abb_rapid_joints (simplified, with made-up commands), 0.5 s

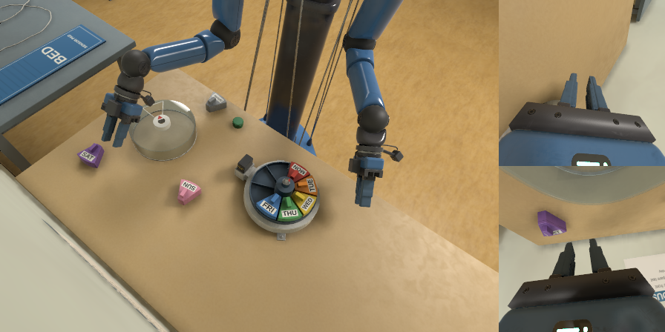R joints 27 -3 108 15 -62 -19, 538 -392 902, 71 -11 -69, 16 99 1, 30. L joints 16 -23 120 0 -44 -89, 455 325 890, 77 22 -60, 57 19 80, 21. Torso joints 707. Base. Camera 932 110 1677, -51 -12 -85, -34 94 7
T_ROB_R: MoveAbsJ [27.1,-2.8,108.5,15.0,-61.8,-19.1], v10, fine, tool0;
T_ROB_R: g_MoveTo 29.9;
T_ROB_L: MoveAbsJ [16.2,-22.9,120.0,-0.1,-44.2,-88.8], v10, fine, tool0;
T_ROB_L: g_MoveTo 20.8;
Set_torso [706.5];
Set_base [0.0,0.0,0.0];

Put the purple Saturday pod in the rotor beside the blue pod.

T_ROB_R: MoveAbsJ [37.4,3.5,101.2,22.9,-64.3,-31.1], v200, fine, tool0;
T_ROB_L: MoveAbsJ [16.3,-22.9,120.0,-0.1,-44.2,-88.8], v10, fine, tool0;
Set_base [0.0,-0.1,0.0];
